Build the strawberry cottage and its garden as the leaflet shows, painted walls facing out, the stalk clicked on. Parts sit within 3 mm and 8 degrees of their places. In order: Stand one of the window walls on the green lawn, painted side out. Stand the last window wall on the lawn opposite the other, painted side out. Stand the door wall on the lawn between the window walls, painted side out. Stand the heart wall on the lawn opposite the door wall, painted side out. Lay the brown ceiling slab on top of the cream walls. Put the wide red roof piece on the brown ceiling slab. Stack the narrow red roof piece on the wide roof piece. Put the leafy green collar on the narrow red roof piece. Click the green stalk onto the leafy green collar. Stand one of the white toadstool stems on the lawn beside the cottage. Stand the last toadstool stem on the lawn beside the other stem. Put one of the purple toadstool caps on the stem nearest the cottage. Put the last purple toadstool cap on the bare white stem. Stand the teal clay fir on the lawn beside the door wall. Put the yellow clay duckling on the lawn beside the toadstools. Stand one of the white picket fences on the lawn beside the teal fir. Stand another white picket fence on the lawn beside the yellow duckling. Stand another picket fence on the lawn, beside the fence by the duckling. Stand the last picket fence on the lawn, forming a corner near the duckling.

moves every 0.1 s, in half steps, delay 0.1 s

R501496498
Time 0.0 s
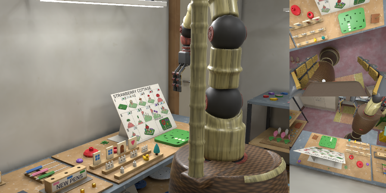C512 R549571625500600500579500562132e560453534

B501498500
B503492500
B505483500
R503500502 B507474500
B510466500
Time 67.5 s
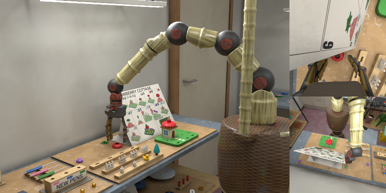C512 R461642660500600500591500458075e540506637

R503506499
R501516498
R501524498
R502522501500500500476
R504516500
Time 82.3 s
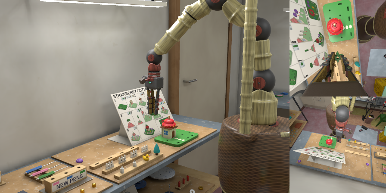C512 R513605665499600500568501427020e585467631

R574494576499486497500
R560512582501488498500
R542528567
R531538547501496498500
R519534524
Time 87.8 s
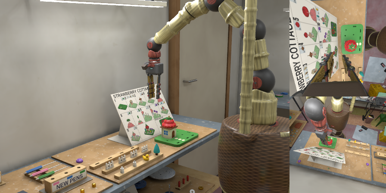C512 R511590698500600500576500435031e584468643

R429432540
R426436541
R423442544
R418450543
R415464544
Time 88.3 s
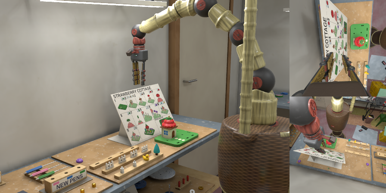C512 R490573710501600500576500435031e573474650

R414478543
R421502538
R435528530
R452560524
R466584515501498503500
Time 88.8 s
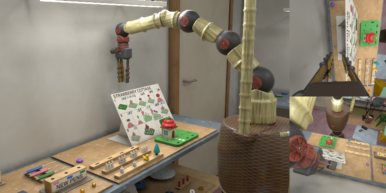C512 R468574720501600500576499435031e556492660

R481600510
R491606504
R499608502
R503608499
R505606498
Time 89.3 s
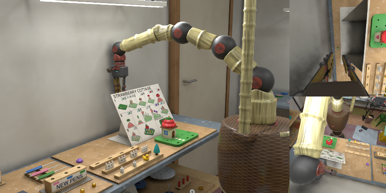C512 R463602722500600500577500436031e549506664

R505606498
R505602498
R505598498
R503582499
R503564499
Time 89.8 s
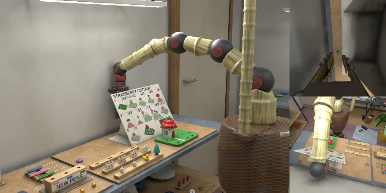C512 R463630722500600500577500436031e544518667

R504544497
R504526497
R505510498
hold
hold
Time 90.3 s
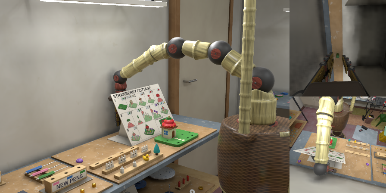C512 R463640722500600500577500436031e543525668

hold
hold
hold
R503494499
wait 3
R502508497
R502520497
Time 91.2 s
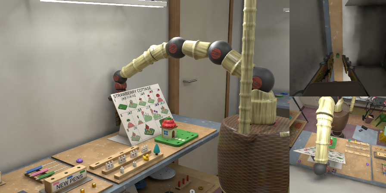C512 R463639722500600500577500436031e543525668

R502528497
R503526499500498500469
R505520498
R505512498
R503502499
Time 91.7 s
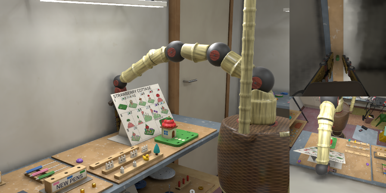C512 R463647722500600500577500436030e542529669

hold
R503496499
hold
hold
hold
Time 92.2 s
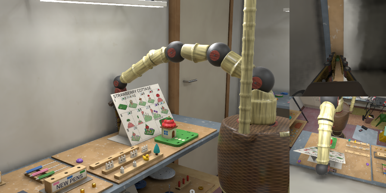C512 R463647722500600500577500436013e541530669

hold
hold
R504498497
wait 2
R504482497
R504462497
R503430499
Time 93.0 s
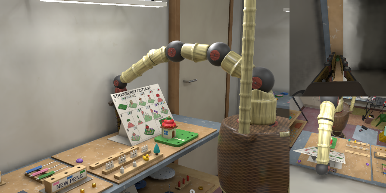C512 R463646721500600500577500436013e542529669

R504408500
R503392502
R504388500
R503388499
R503388499
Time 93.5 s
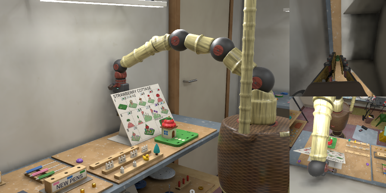C512 R464620721499600500577501436013e546515666

R503388499
R505386498
R509388496
R517388494500502500500
R530394487
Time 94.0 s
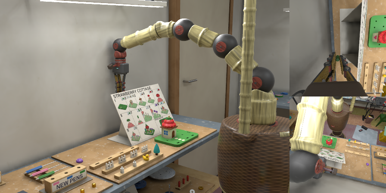C512 R464591721500600500577500436013e550502663

R540398481
R560420472
R575444464
R588468458
R594484455
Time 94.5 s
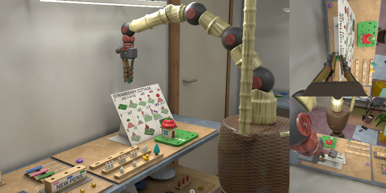C512 R479571714499600501577501436013e563483655

R596504451
R595520450
R589538452
R585550456
R582558457
